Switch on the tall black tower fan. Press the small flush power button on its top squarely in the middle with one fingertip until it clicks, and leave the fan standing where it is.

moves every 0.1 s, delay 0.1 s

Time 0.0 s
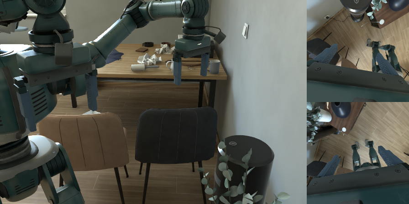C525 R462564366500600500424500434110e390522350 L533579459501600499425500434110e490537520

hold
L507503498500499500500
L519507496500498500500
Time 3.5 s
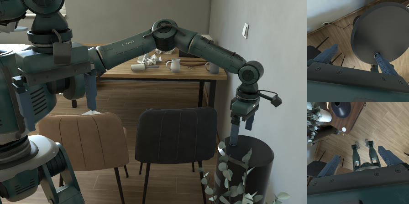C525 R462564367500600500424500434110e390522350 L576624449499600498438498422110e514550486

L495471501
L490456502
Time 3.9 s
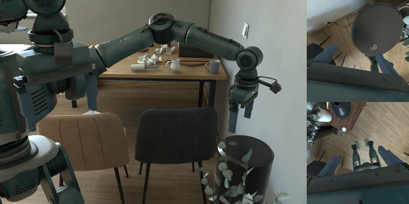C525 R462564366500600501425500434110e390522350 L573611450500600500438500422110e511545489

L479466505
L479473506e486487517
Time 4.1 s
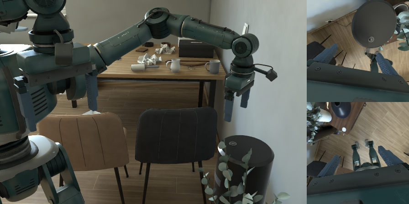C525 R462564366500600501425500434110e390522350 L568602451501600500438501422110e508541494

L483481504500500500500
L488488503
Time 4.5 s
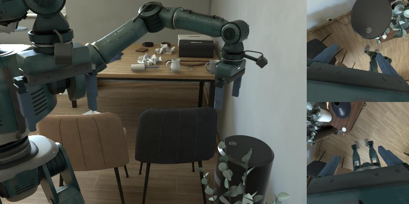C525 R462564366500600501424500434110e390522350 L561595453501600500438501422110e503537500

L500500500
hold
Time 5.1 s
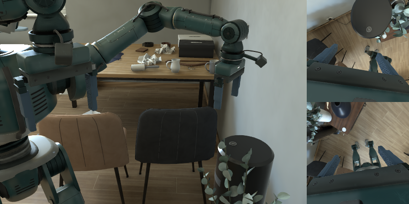C525 R462564366500600501424500434110e390522350 L561595453501600500438501422110e503537500

hold
hold
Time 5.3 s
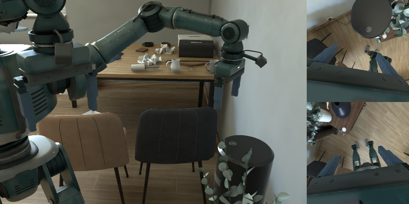C525 R462564366500600501424500434110e390522350 L561595453501600500438501422110e503537500

hold
hold
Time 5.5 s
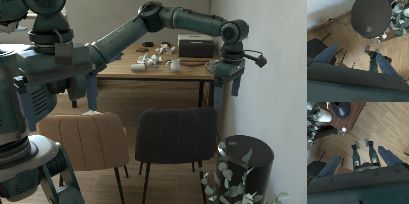C525 R462564366500600501424500434110e390522350 L561595453501600500438501422110e503537500

hold
hold
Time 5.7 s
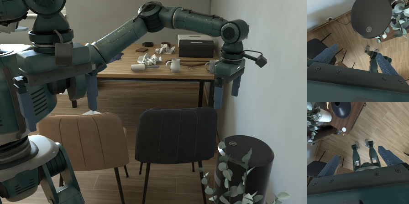C525 R462564366500600501424500434110e390522350 L561595453501600500438501422110e503537500

hold
hold
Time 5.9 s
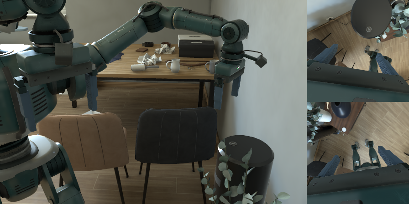C525 R462564366500600501424500434110e390522350 L561595453501600500438501422110e503537500

hold
hold
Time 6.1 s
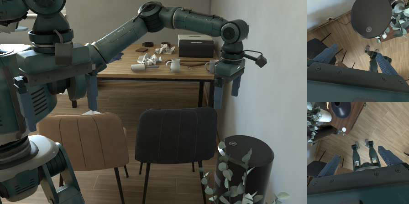C525 R462564366500600501424500434110e390522350 L561595453501600500438501422110e503537500

done
